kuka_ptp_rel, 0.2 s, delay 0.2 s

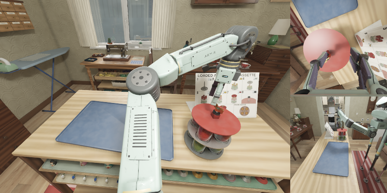R joints -11 114 76 76 -111 -108 44, 694 -277 263, -1 0 -100, 91 -42 -1, 66. Torso joints 617. Base. Camera 244 7 564, 82 6 -57, 7 -100 0

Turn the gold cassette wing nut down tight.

PTP_REL {A1 1.58, A2 0.17, A3 0.09, A4 0.27, A5 -0.08, A6 0.05, A7 -3.46}
GRIP(65.5)
